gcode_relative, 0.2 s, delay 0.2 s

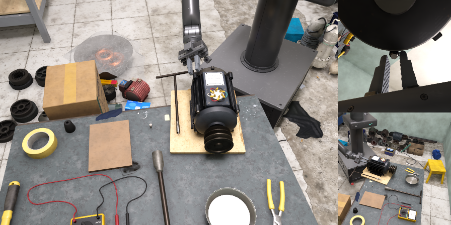R 510 -95 161, 82 57 0, -48 69 54, 19. Camera 1180 293 871, -50 -38 -78, -59 81 -1

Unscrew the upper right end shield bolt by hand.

G91 G1 X0.5 Y-0.5 Z-1.1 A15.2 B10.5 C1.3 S15.0
